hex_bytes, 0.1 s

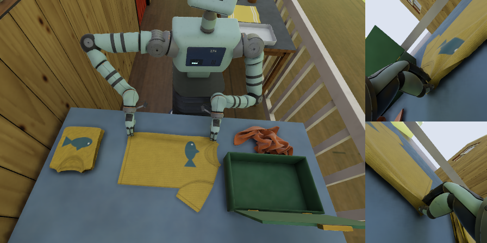R -225 874 466, -1 97 -26, -4 -26 -97, 2, tips 13 34 103, 17 49 105, 4 48 105. L 205 874 448, -1 97 -26, 4 26 96, 1, tips 15 -34 103, 18 -48 105, 4 -47 104. Base. Camera 1697, 4 85 53, 100 -5 0

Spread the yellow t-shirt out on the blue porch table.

800800800800800800C7F7FA7DA80880181C8007F381D807800800800800800800CA77FB82A8028037E48038007E1800800800800
